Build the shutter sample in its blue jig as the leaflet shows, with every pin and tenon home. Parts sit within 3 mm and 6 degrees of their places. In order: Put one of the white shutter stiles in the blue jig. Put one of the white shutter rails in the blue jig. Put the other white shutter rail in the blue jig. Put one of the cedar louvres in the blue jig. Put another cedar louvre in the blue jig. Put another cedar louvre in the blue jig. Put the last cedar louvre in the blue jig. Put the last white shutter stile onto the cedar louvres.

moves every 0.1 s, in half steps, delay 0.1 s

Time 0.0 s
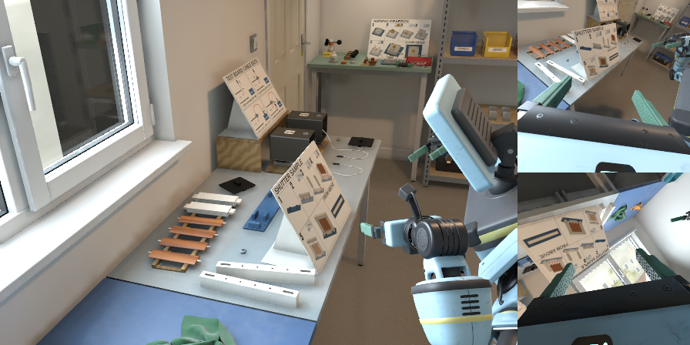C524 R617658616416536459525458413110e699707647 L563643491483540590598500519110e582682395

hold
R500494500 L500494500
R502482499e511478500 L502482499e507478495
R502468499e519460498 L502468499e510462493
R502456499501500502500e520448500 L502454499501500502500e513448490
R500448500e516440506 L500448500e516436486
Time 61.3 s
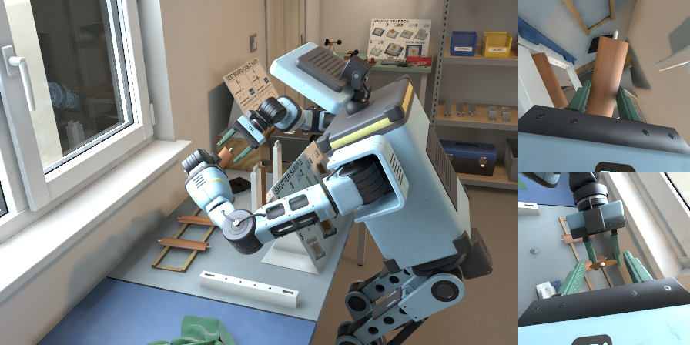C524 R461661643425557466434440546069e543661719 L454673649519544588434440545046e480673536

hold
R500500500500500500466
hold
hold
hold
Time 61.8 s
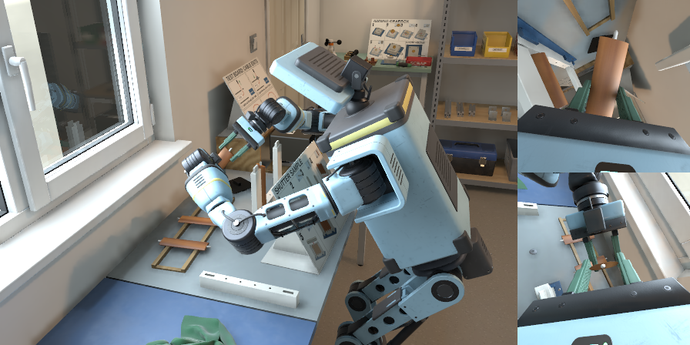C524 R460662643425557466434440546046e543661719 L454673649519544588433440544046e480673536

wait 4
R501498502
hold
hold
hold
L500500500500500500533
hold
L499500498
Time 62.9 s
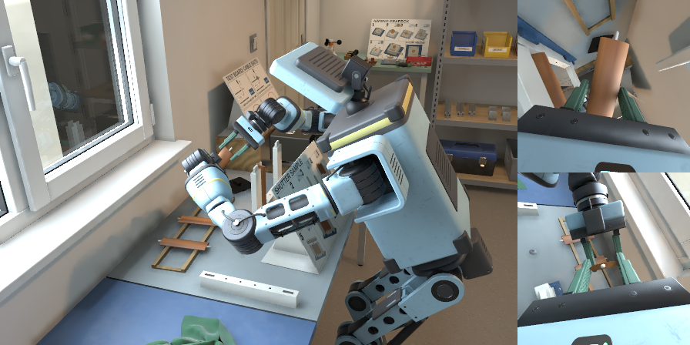C524 R460661643425556466434440546046e543661719 L454673649519544588433440544068e480673536

hold
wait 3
L501500502
L499498498
L499496492
R502498505498500496500 L496490477
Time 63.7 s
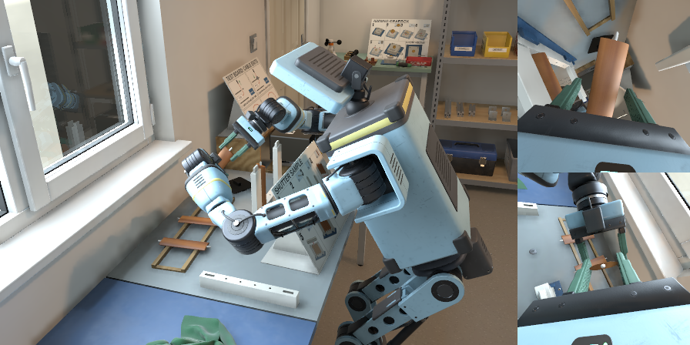C524 R461661643425557466434440546046e543661719 L454673648519544588433440544079e480673536

R510498513496504491500 L492484464498500501500e497488470
R522500529491508484500 L491488451494502505500e495480465
R537502547487510475500 L489502441486506508500e497480464
R552508560484514465500 L489522437476510515500e495474469
R565516569481518458500 L489550437464516523500
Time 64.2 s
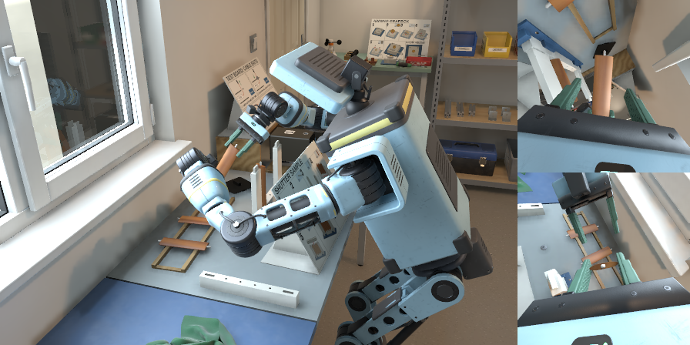C524 R469662653434567466429458557046e550659725 L451673634518555582440441553079e479669527

R573526563483522453500 L490572441456518529484
R578536550487522451500 L491586447453520532500
R574542528492520458500 L494588452454522534500
R563542509495518465500 L495584456457524535500
R547536496497514475500 L495574460458524537500
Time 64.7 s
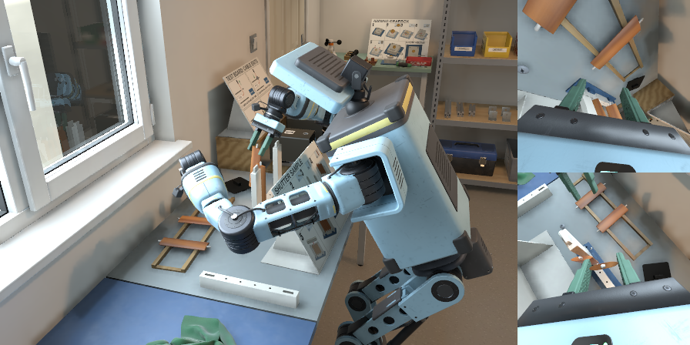C524 R488671664457584467433494574046e560659731 L449696620508587549471455584063e478664525

R528528494500506487500 L497562464458522539500e494482505
R515518495500502496500 L500548471461522540500
L500532476467520535500
L499520483475514527500
L499510487484508518500
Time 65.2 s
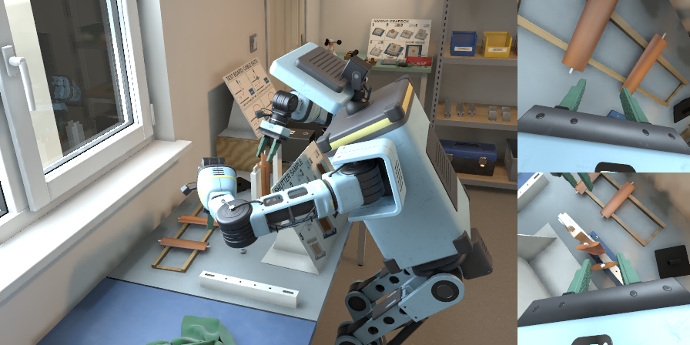C524 R492675662461587468435499576046e561660732 L448708612481597518500482598063e476661527

L502504495491506509500
L501502497
hold
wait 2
R501502497
R501506497498502501500
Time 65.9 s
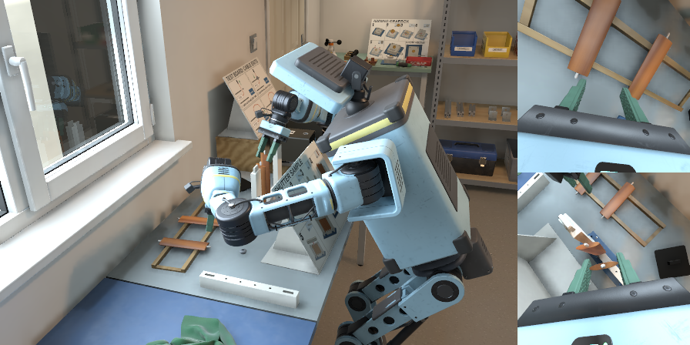C524 R492675662461586468435499576046e561660731 L448709612479597516502484599063e476660528

R501510497
R502510499499502503500
R502510499
R500510500
R500510500
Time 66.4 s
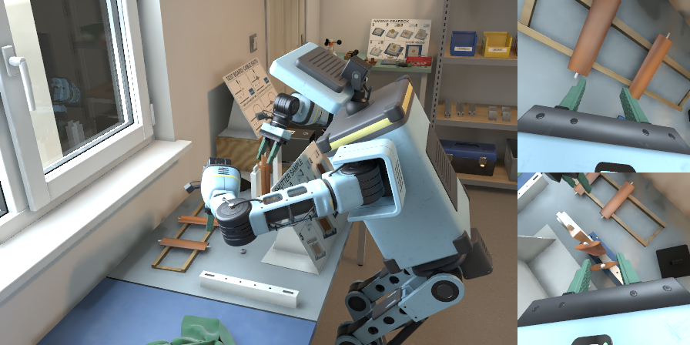C524 R493678662459586468436498577046e563662732 L448709612479597516502484599063e476661528

R500512500
R500512500
R500510500
R500508500
hold
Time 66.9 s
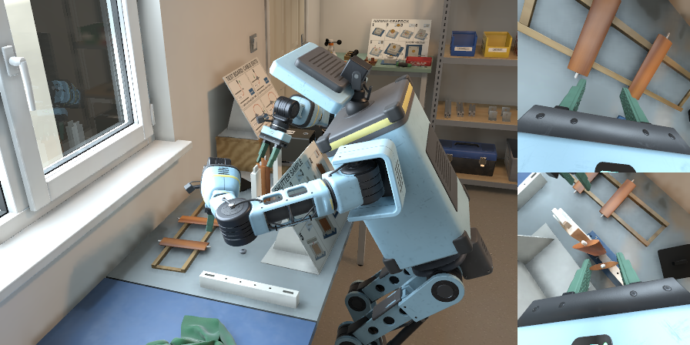C524 R493681662459586468436499577046e563663732 L448709612479597516502484599063e476661528

R501502502
hold
hold
R500502500
R500502500502500499518
hold
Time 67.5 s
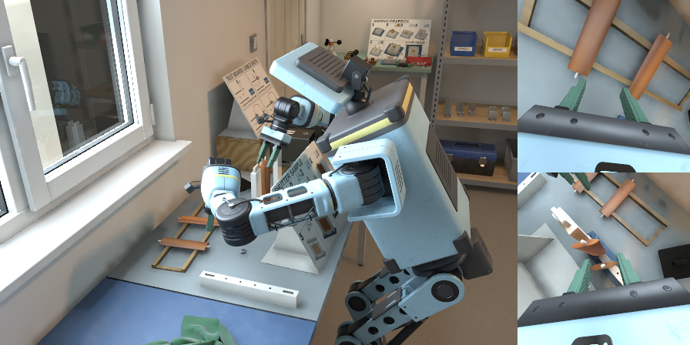C524 R493681662459585468436498577046e564663732 L448709612479597516502484599063e476661528

R500502500500500500500
hold
hold
hold
R501496502 L498500505501500502500
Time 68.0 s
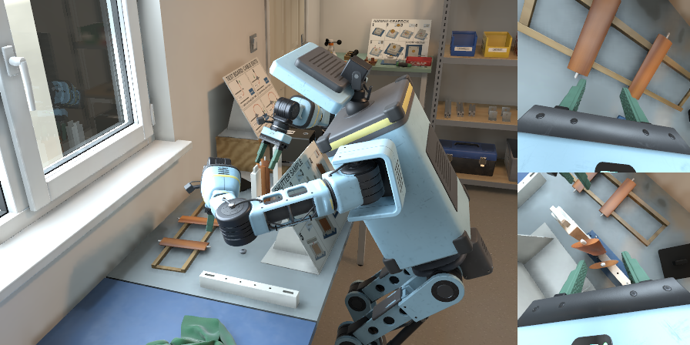C524 R493681662459586468436498577064e564663732 L448709612479597516502484599063e476660528

R503488503 L498502514499502503500
R506474504 L496504530497504503500
R504458505499504503500e499474507 L493504547494508507500
R498440496497506503500 L494506564493514510500
R492424486496510506500 L495508575491518513500
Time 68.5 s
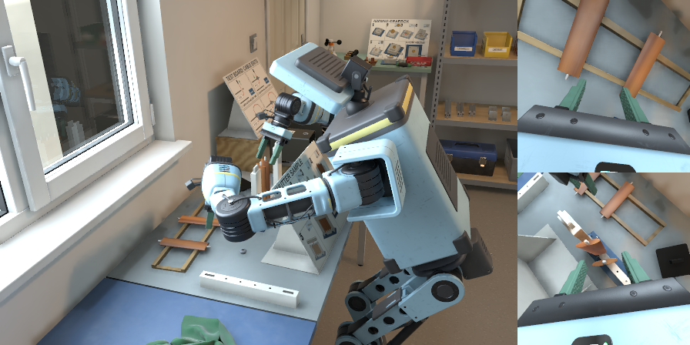C524 R494674663458585468438498578064e562658733 L447709620476596514507487599063e475660539

R484418479496512506500 L495508575491518515500
R481424473496510506500 L495508566491518513500
R484440474496508506504 L495508551492514510500
R488460483496506506500 L495508533494508507500
R494478492 L497506517498506505500
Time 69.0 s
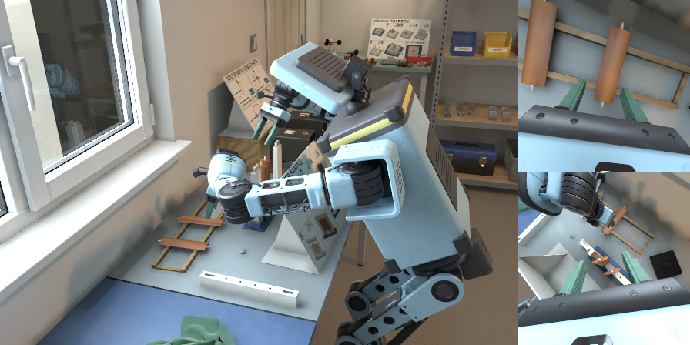C524 R490655657450581469445498584068e552650728 L446712638467594510523497597063e476660556

hold
L501500502
R500500500
hold
hold
hold
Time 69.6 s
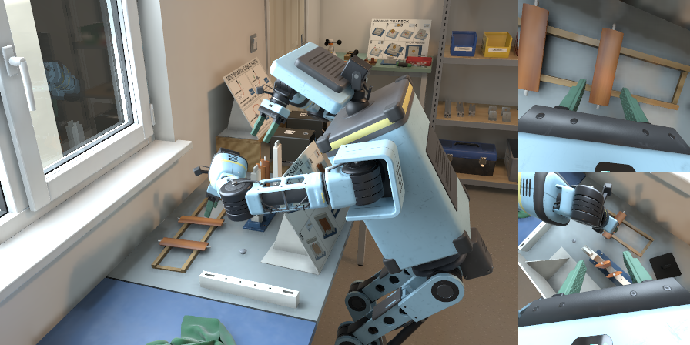C524 R489653656449580469446498584068e552650728 L446712639466593511525498597063e477660557

L500508500
L497516499
L494528501
L490538502499500498500
L491542504
L490540502
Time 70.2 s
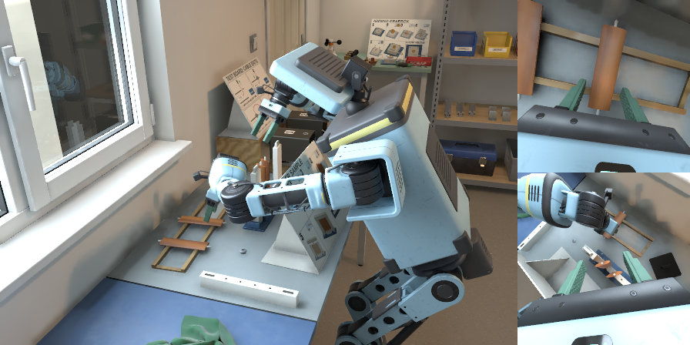C524 R489653656449580469446498584068e552650728 L444719640467594510525498597063e478664558

L492530501
L495520502
hold
hold
L499500498502498499472
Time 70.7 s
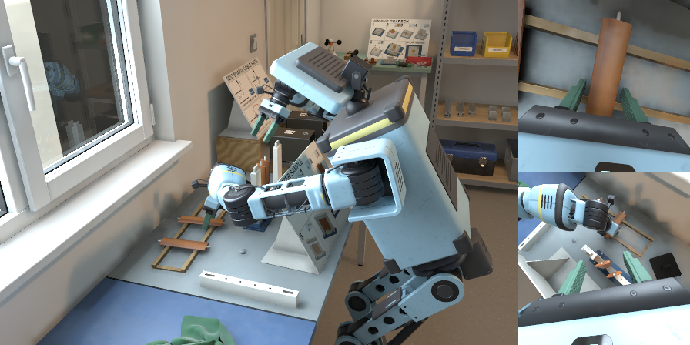C524 R489653656449580469446498584068e552650728 L443725640467594510525498597063e479666560

hold
L500500500500500500500
hold
hold
hold
